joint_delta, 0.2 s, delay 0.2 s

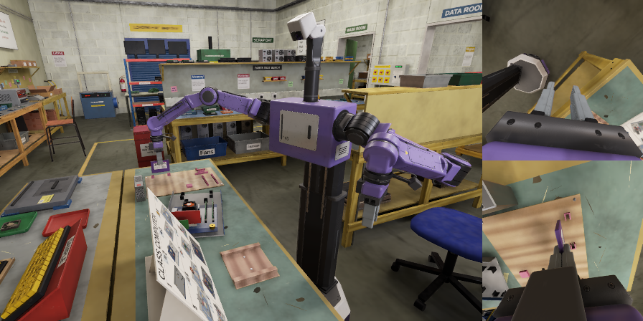R joints 122 43 -21 54 17 -69 -4, 467 -667 99, 0 1 -100, -38 -92 -1, 6. L joints 144 115 48 132 -44 -141 -2, 329 419 175, 0 0 -100, 99 17 0, 33. Torso joints 810. Base. Camera 1037 675 599, -62 -71 -34, -75 66 -2

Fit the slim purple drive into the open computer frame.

R618372454746477626569494 L500501501500500499499500 B500500500
